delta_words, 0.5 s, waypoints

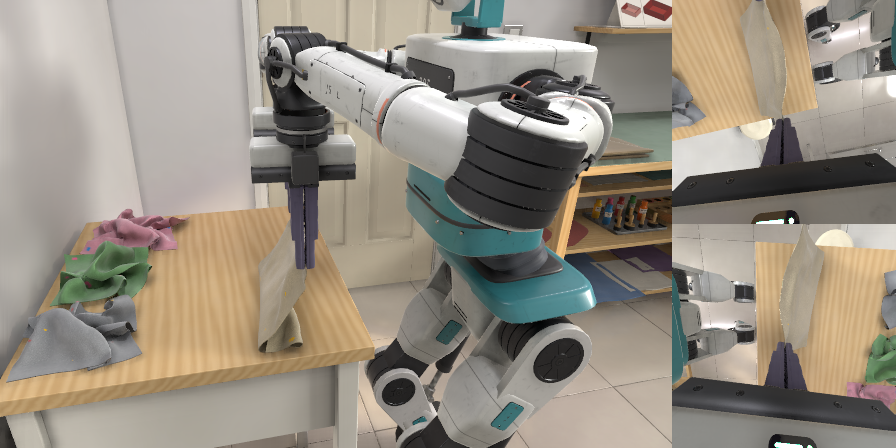R -69 323 795, 0 100 0, -99 0 -13, 2. L -41 322 597, 0 100 -1, 99 0 14, 2. Base. Camera 1270, 0 41 91, 100 0 0

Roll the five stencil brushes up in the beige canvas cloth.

R right 38 down 34 away 6 tipnear 4 tipright 1 open 3 L right 38 down 33 away 6 tipaway 0 close 1 B500500501
